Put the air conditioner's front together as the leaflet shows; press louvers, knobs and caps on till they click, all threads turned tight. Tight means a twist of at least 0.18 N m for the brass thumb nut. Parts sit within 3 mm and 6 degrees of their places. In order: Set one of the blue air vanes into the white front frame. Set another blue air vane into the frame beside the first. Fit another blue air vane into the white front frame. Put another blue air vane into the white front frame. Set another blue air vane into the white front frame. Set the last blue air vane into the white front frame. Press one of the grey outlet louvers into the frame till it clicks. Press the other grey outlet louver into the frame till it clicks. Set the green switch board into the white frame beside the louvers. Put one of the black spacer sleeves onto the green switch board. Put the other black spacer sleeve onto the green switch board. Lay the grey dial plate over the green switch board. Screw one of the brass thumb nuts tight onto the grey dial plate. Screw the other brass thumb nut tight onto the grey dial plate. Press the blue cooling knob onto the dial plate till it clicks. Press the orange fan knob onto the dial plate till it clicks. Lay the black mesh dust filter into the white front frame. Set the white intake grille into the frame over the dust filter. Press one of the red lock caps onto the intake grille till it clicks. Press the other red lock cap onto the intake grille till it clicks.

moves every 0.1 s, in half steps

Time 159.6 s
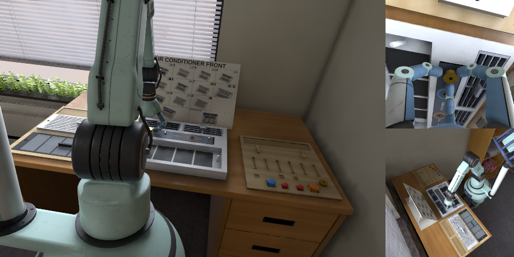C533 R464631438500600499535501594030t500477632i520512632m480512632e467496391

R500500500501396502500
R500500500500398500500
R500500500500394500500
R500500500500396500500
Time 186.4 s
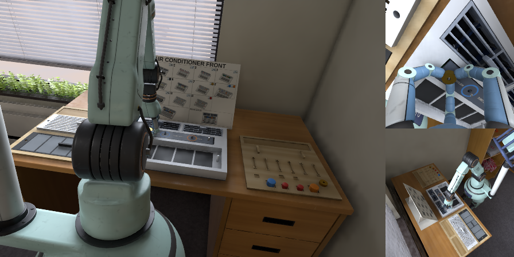C533 R464633439499600499600501509019t500481632i514509632m486509631e467496392

R499498498500524500500
R497498499500528500500
R497500499499528498500
R497500499499528498500i488493492m507488492
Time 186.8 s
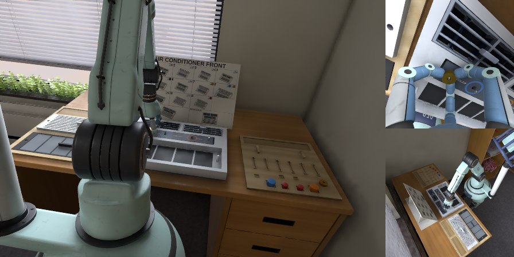C533 R464633438500600498599500489019t500481632i515509632m486510631e467496392

R497498499502528499500
R497498499502530499500
R497500499500524500500
R498500501500516500500
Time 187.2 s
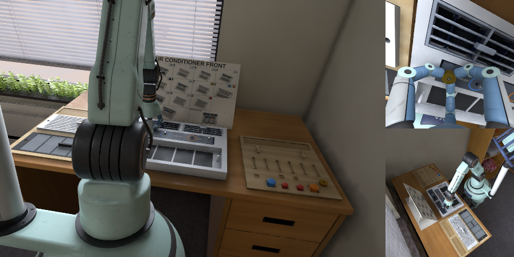C533 R464633438499600499596500471019t500481632i515508632m486510631e467496392

R498498501500512500500
R498498501500510500500t500509495i488495492m507486492
R498500501500510500500
R498500501500510500500
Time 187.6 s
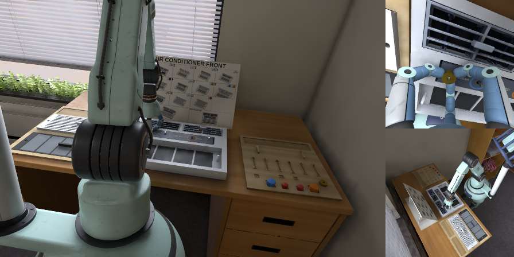C533 R464633438499600499593500464019t500481632i515508632m486510631e467496392

R498498501499510498500
R498498501499510498500
R498500501500510500500
R498500501500510500500
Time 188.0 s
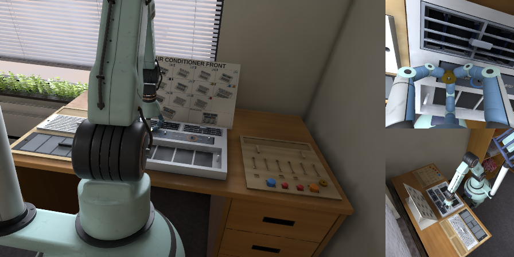C533 R464633438499600498591500458019t500480632i516507632m487510631e467496392

R498500501500510500500i488496492m506485491
R500500500500496500500
hold
hold
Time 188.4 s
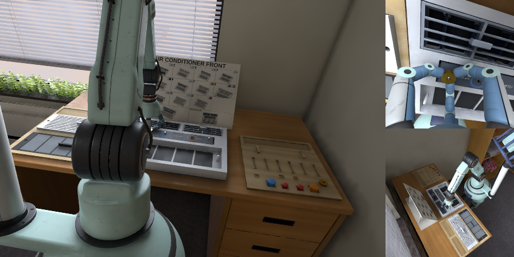C533 R464633438499600498591500459019t500480632i515507632m486509631e467496392

hold
hold
R498500501500514500500
R498500501500526500500
R498500501499528498500
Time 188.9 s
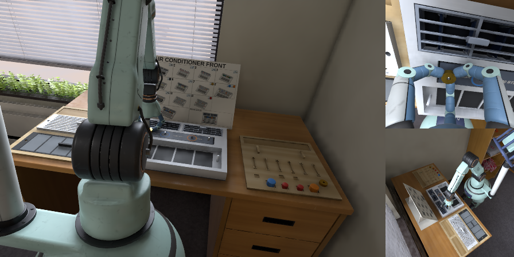C533 R464633438499600498586500449019t500480632i516506632m486509631e467496392

R498500501499528498500i487498493m506486492
R499500503500522500500
R501500502500516500500
R503500501500512500500i485497492m509494494
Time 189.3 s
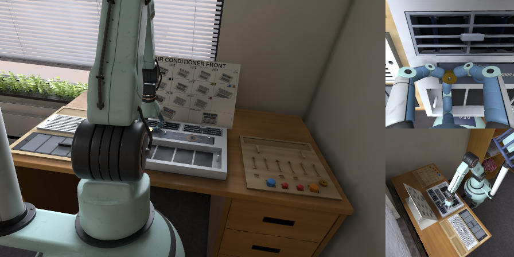C533 R464633438499600498578500438020t500481632i517507632m483503630e467496392

R503500501500510500500
R503500501500512500500
R503500501500512500500
R503500501500510500500m509495494
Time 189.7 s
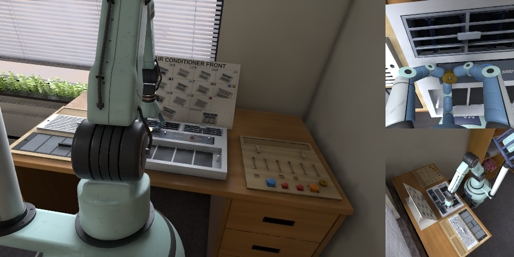C533 R464633438499600498574500433020t500481632i517506632m484504631e467496392

R503500501500510500500
R503500501500510500500
R503500501500510500500
R503500498500508500500
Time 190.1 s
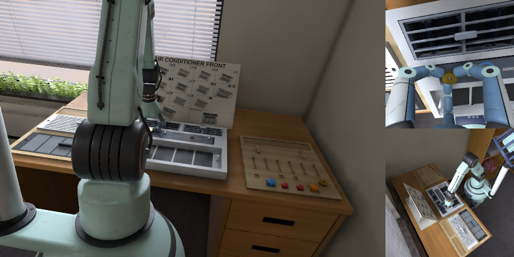C533 R464633439499600499570499428020t500481632i516506632m483505631e467496392

R503500498500508500500i485499492m511494493
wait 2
Rt500507496i489499494m509495495
R502498499t500502499i496500499m503498499
Rt500499500i501500500m499500500
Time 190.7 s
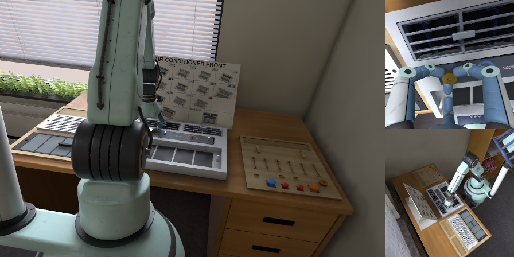C533 R464632439499600499568499427020t500481632i517506632m483506631e467496392

R502500499500502500500t500497500i502502500m498501500
Rt500496499i504503499m497502499
R502500499
Rt500498500m498501500
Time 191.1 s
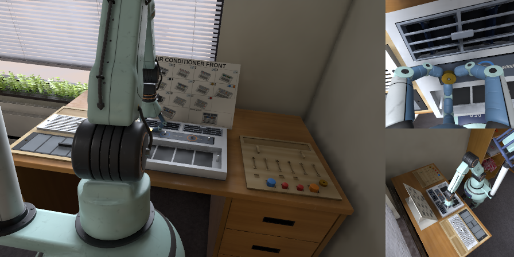C533 R464632438499600499567499426028t500477632i520508631m480508631e467496392

R500498500i501503501m499502501
R500488500m500503501
R502476499t500498500i502504501m498504501
R516460492500498500500m498504501
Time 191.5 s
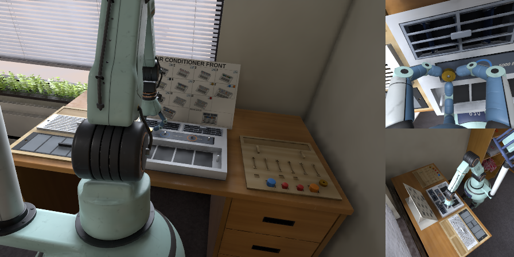C533 R465630438499600499567500426032t500475632i521511632m479511632e467495390

R536450487500496500500
R571460477500492500500i501501500
R600480468499486498500t500499501
R616492463499484498500
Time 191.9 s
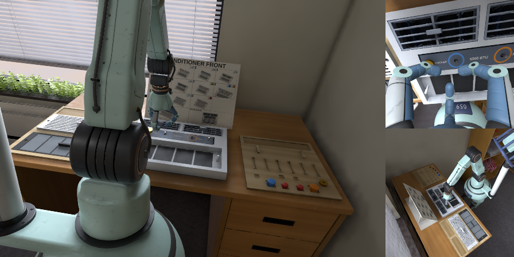C533 R479622434499600499572500431036t500474632i523513633m477513632e472490381

R617498460500484500500
R619500461499484498500
R618502462499484498500
R619502461499484498500
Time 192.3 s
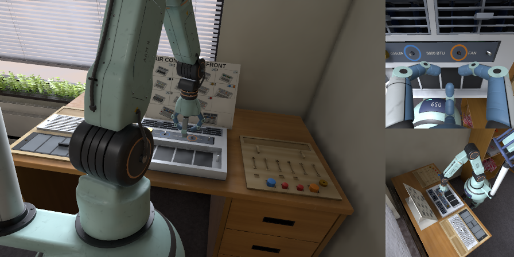C533 R504621425499600499580501440037t500473633i523513633m477513633e480490379

R618500459499484498500
R617500460499484498500
R619502461499484498500
R618502462499486498500
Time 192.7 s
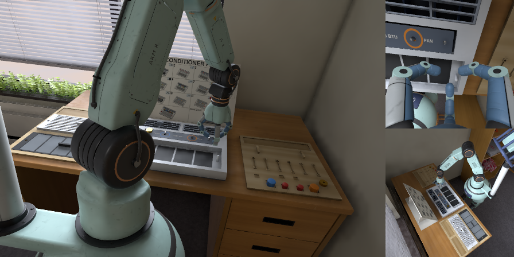C533 R530621417498600499586501450037t500473633i523513633m477513633e490492378

R619500461498486497500
R619500461499484498500
R618500462501484497500
R618500462501484497500
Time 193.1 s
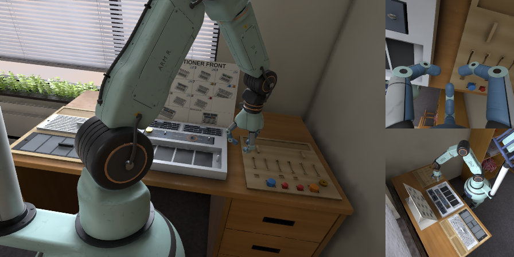C533 R556621408499600500592501460037t500473633i523513633m477513633e503497378

R619500461499484498500
R616502463499486498500
R618500462499486498500
R618500462499484498500
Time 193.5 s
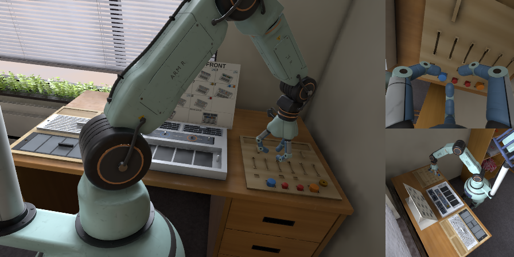C533 R581621400499600500596501471037t500473633i523513633m477513633e518505375

R619500461499484498500
R618502462501484497500
R613504462501484497500
R605514465499486498500
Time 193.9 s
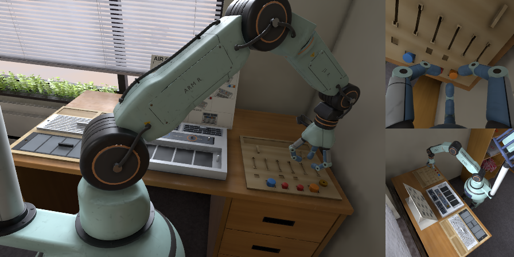C533 R607622392499600500598501483037t500473633i523513633m477513633e533517371

R592528471499488498500
R564544481501492497500
R536548489
R516538495
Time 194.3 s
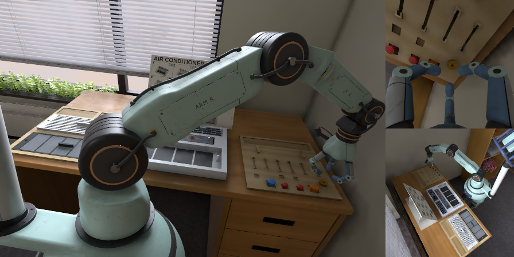C533 R622630387500600500599500489037t500473633i523513633m477513633e544532368

R506524499500500500500
R501512502
hold
hold
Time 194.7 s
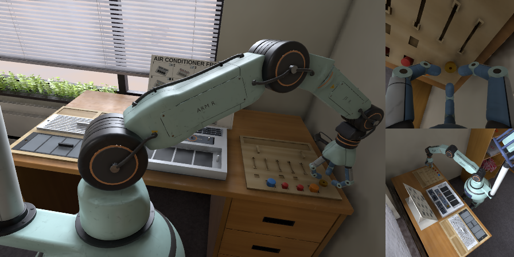C533 R622634387499600500599501489037t500473633i523513633m477513633e545534368

hold
R500500500
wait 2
R500506500
R501516502
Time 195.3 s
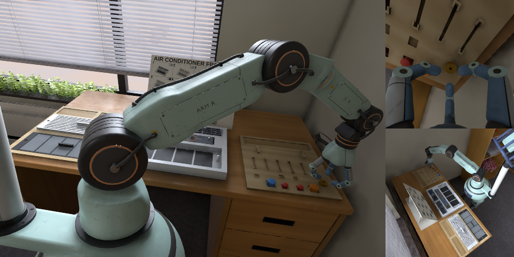C533 R622635387500600500599500489037t500473633i523513633m477513633e545535368

R502526503502500499500
R500532504
R499528503
R501518502
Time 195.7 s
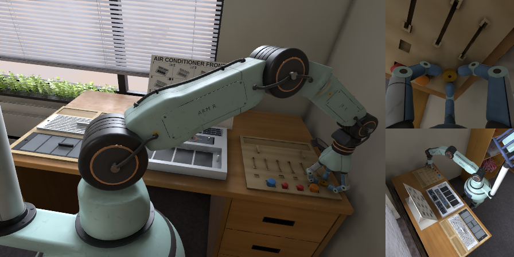C533 R623640387500600500599500489037t500473633i523513633m477513633e547538369

hold
hold
hold
Rt500506500i495498500m504497500
hold
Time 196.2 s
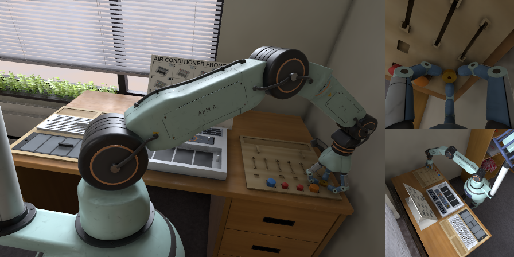C533 R623641387500600500599500489035t500474633i522513633m478513633e547538369

Rm504497500
Rt500503500i496497500m504498500
Rt500503500i496497500m504498500
Rt500503500i496497500m505498500
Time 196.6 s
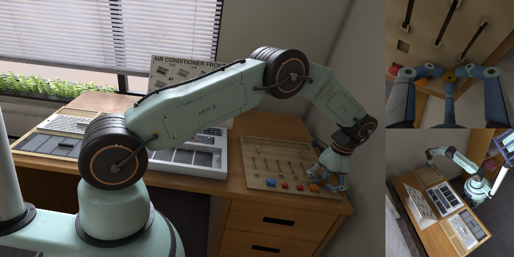C533 R623641387500600500599500489022t500480634i516509633m483510633e547538369

R500502500t500500499i499500499m501500499
Rt500501498i497498498m503498498
Rt500503497i495498496m505497496
Rt500503498
Ri496498498
Rm504498498
R500502500
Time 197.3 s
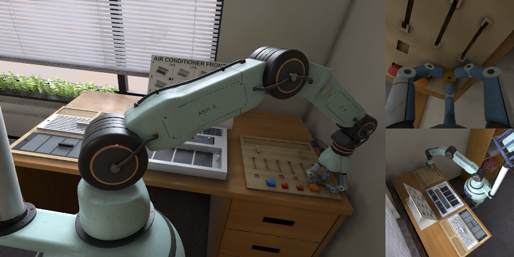C533 R623641387500600500599500489022t500480632i516509632m484509632e547538369

hold
R500504500
hold
R500502500
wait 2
R500496500
R500486500
R497466499
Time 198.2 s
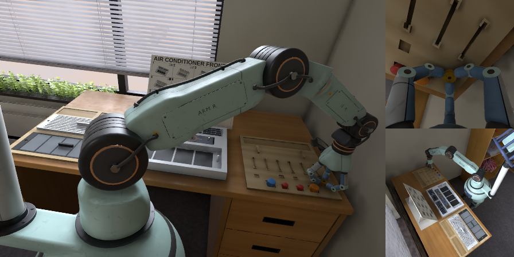C533 R623639387500600500599500489022t500480632i516509632m484509632e547538369

R494446501500498500500
R480434510500486500500
R465432515500472500500
R453448520500448500500
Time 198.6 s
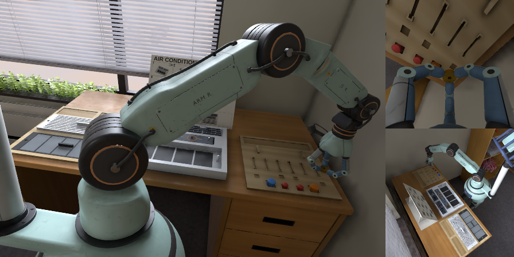C533 R617625390501600501600499504022t500480632i516509632m484509632e541527369

R448470523498428501500
R441486527498420501500
R434496530498420501500
R429498530498418501500
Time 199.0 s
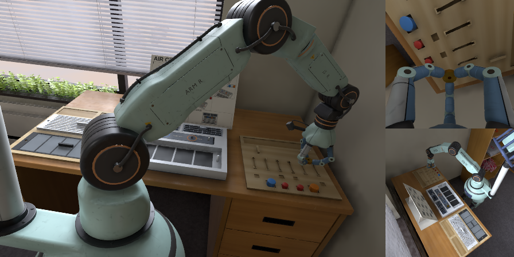C533 R606623395501600500585499553022t500480632i516509632m484509632e532517373

R428498531498416501500
R430500532499418503500
R430500532499420503500
R430500532500420500500
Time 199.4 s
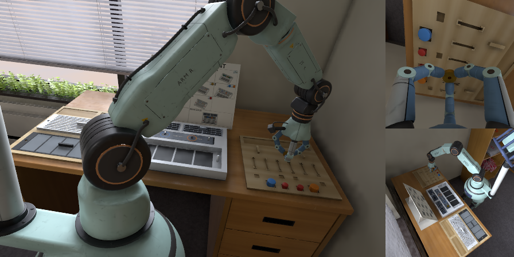C533 R588623402500600500531500595022t500480632i516509632m484509632e523509376

R429500530500418500500t500501500m504497498
R428500531498416501500
R429500530498418501500
R432500531499420503500
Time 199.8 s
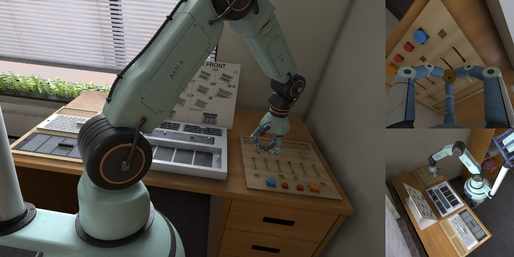C533 R573623409500600500469500595022t500480633i516509632m483509632e514504379

R430500532499418503500
R430500532501420502500
R428498531501418502500
R428498531500418500500
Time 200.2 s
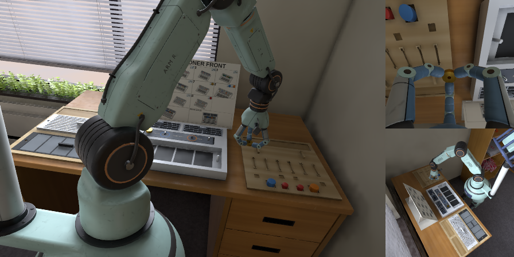C533 R557622416500600500420500560022t500480633i516509632m483509632e506500381

R429500530498418501500
R430500532498418501500
R430500532499420503500
R429500530499418503500
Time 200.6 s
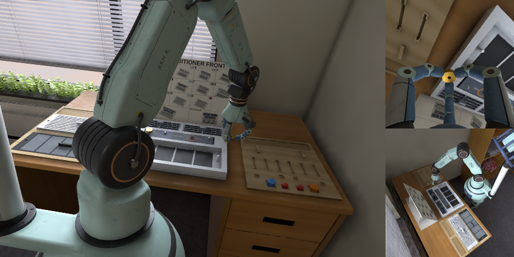C533 R541623423499600499400499502022t500480633i516509632m483509632e498497383

R432500531501420502500
R437502528501422502500
R447506524500428500500
R455512519500444500500
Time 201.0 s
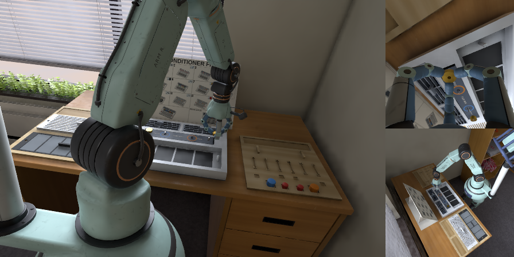C533 R528623428500600499414499448022t500480633i516509632m483509632e491496384

R465516515501462502500
R480518510499482503500
R490518504
R497512502500500500500
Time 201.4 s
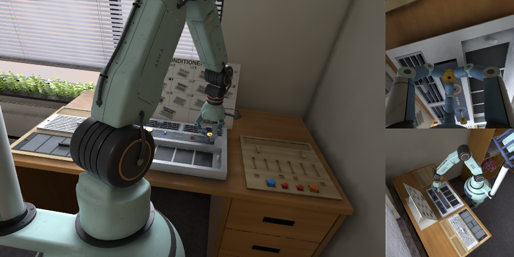C533 R524627430499600498421498438022t500480633i516509632m483509632e491497387

R498504501
hold
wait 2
R499500503
R499500506502502499500
